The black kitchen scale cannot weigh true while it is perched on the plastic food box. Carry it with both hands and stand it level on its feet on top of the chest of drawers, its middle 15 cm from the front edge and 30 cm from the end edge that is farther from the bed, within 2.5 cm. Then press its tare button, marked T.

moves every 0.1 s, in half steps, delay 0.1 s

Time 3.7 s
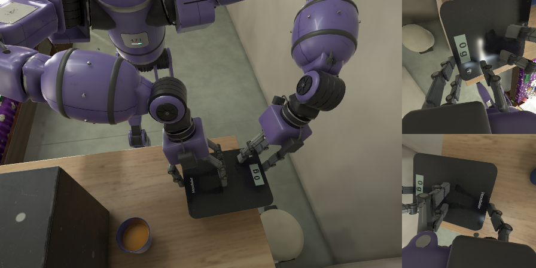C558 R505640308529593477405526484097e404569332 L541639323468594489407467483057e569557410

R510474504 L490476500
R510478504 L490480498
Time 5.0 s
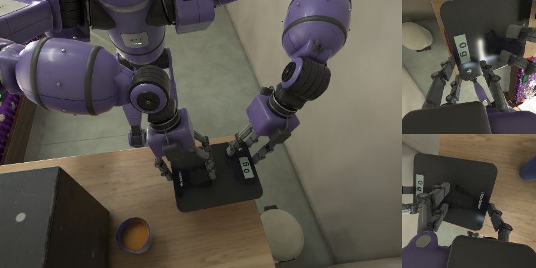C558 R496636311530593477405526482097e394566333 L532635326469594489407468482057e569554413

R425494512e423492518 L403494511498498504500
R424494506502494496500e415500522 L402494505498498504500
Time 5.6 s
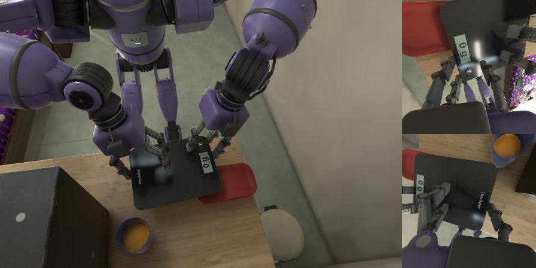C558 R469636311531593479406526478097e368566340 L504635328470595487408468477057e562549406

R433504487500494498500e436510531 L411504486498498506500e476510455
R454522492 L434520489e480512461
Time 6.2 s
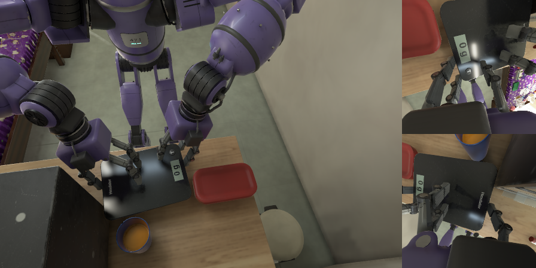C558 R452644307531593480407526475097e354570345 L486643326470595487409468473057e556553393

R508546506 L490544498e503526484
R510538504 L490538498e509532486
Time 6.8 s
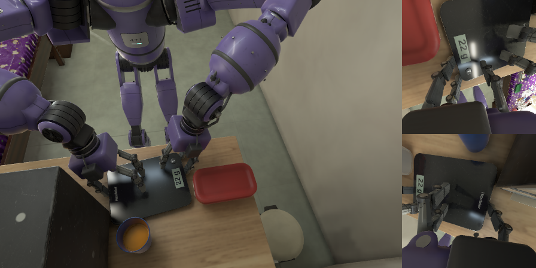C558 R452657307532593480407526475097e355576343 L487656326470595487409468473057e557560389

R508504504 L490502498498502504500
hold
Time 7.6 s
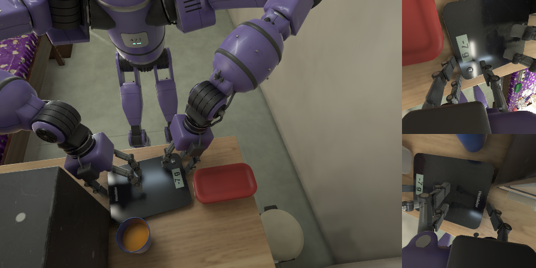C558 R450655307533592480407527474095e353576345 L488654326469594486409466475055e559560391

R475456517500500500514 L489468487490500498500
R456454534 L479476483486500495500
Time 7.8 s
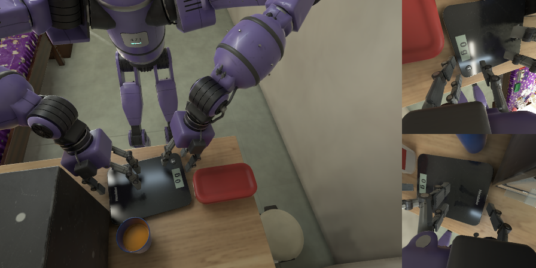C558 R449651308533592480407527474096e351574346 L488651326469594485409466475055e559559392

R442454547502500500512 L473486481484500495500
R435454551502500500500 L475498481486500495500
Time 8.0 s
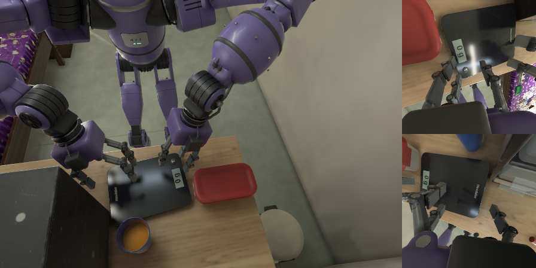C558 R445646311533592480407527474109e346572350 L486648324470593480409466477055e557557392

R438456549500500500510 L481506483488498495500
R448462545 L489514489492498498500e494506490
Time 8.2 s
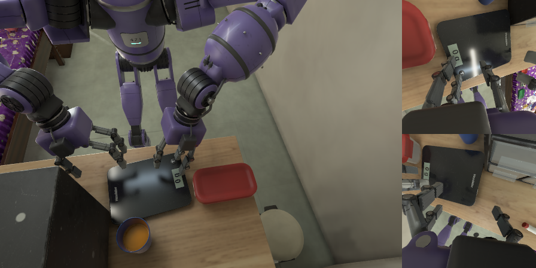C558 R438641317533592480407528474120e339570357 L483648322472593475408466479055e555555391

R458470538502500500503e463486554 L496518498496500500500e504518492
R469480526 L502520500e506518494
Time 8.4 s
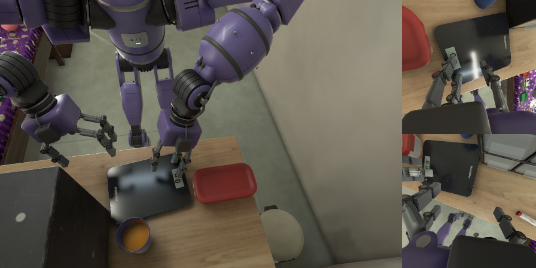C558 R432637322533592480408528474126e333569365 L481649320473592471408467479055e554555389

R481484515 L502516500e502512494
R490494507 Le502508496
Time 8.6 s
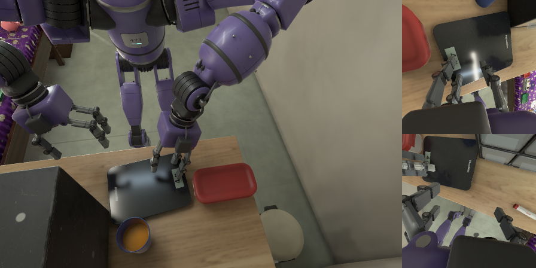C558 R428634325533592480408528474128e330568370 L482651321473592471408467479055e554557389

L498514498
L496512498
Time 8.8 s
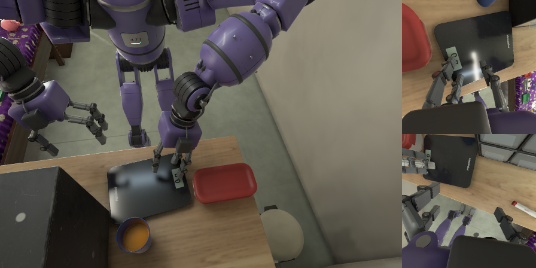C558 R427633326533592480408528474128e329568371 L482651321474592472408467479055e555557389

hold
hold
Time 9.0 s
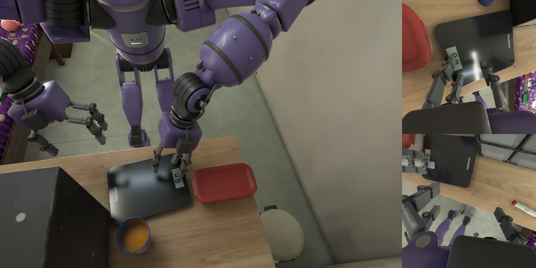C558 R427633326533592481407528474128e329568371 L482651321474592472408468479055e555557388

hold
R498500496
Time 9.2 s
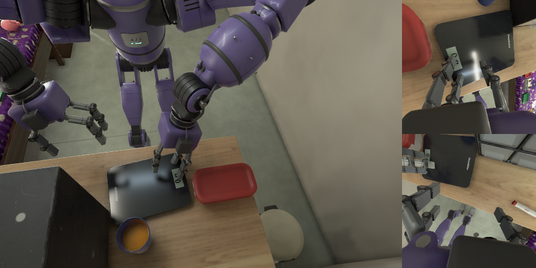C558 R427633326533592481407528474128e329568371 L482651321474592472408468479055e554557388

hold
hold
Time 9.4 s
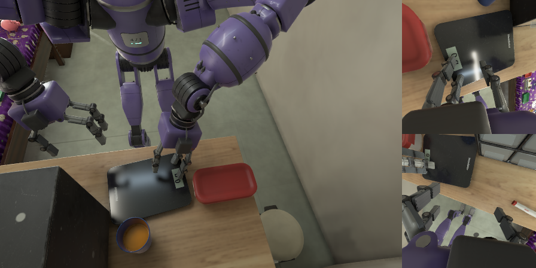C558 R427633326533592481407528474128e329568371 L482651321474592472408468479055e554557388

hold
L496498498
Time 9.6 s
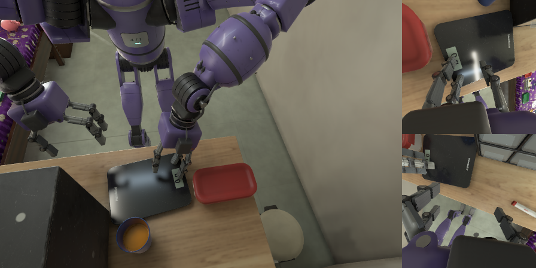C558 R427633326533592481407528474128e329568371 L482651321474592472408468479054e554557388

R500500498 L496484500
L498462502
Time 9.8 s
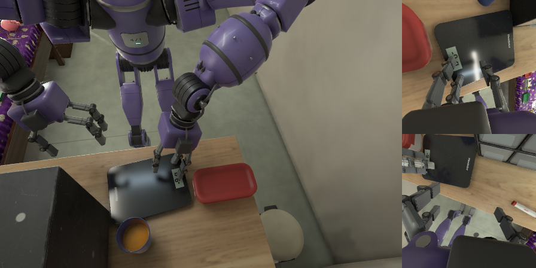C558 R427633326533592481407528474128e329568371 L482651321474592472408468479054e554557389

L506444508498500502516
L519436525
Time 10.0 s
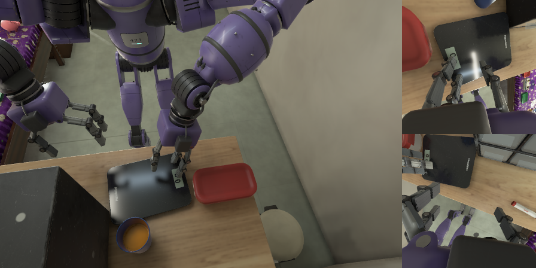C558 R427633326533592481407528474128e329568371 L482648321473592472408467479055e555556390

L532436546500500500536
L543440560
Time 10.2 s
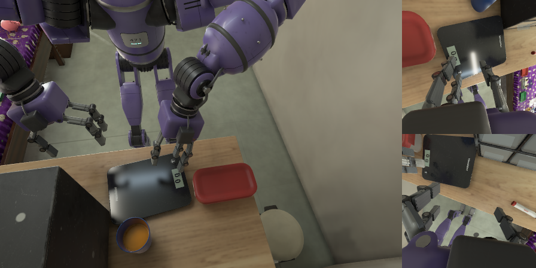C558 R427633326533592481407528474128e329568371 L483641323473592471408467480055e558554395

L549448568500500500540
L551452571502500500540
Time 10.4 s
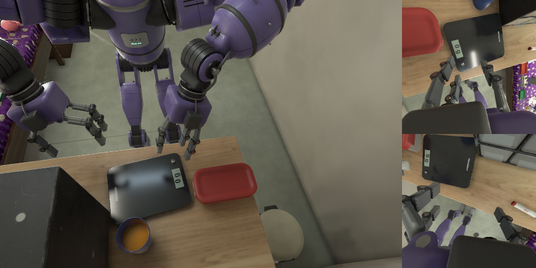C558 R427633326533592481407528474128e329568371 L488634329473592471408467479067e564554403

L549454568502500500538
L541460560
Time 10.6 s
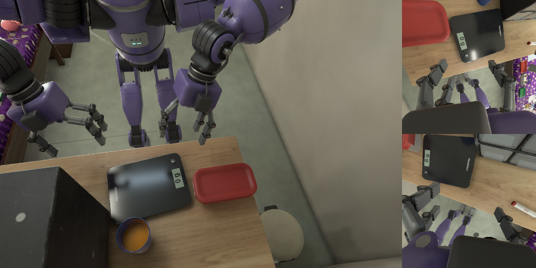C558 R427633326533592481407528474128e329568371 L493628337473592471408466479104e570556413

L534468550502500500506
L524478535
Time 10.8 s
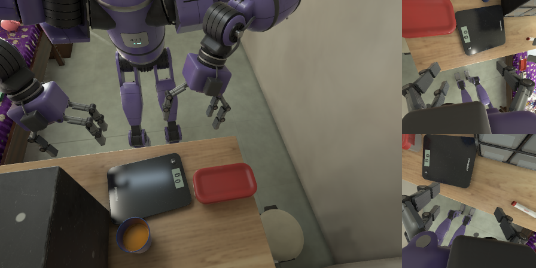C558 R427633326533592481407528474128e329568371 L498624344473592470408466479122e574559421

L517486523
L507494510
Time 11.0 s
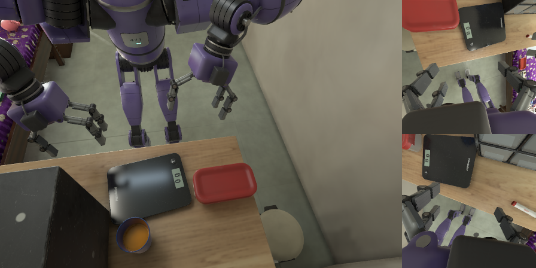C558 R427633326533592481407528474128e329568371 L501621348473592470408466479128e577562426

hold
hold
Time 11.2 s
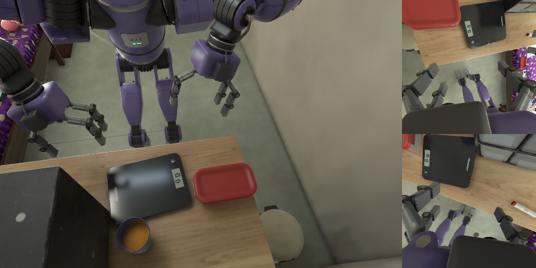C558 R427633326533592481407528474128e329568371 L502620349473592471408466479128e578562428

hold
hold
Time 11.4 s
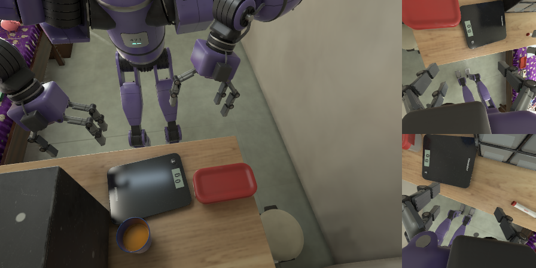C558 R427633326533592481407528474128e329568371 L502620349473592471408466479128e578562428

hold
hold
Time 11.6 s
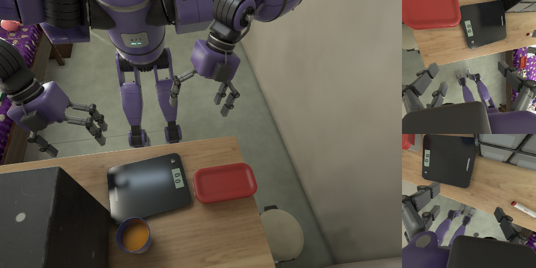C558 R427633326533592481407528474128e329568371 L502620349473592471408466479128e578562427

hold
hold
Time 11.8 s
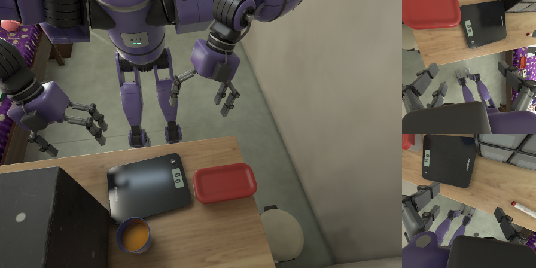C558 R427633326533592481407528474128e329568371 L502620349473592471408466479128e578562427

hold
hold
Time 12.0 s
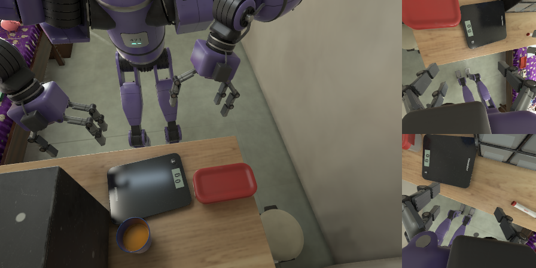C558 R427633326533592481407528474128e329568371 L502620349473592471408466479128e578562427

hold
hold
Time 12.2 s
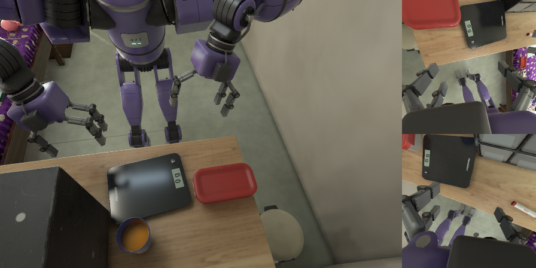C558 R427633326533592481407528474128e329568371 L502620349473592471408466479128e578562427

done
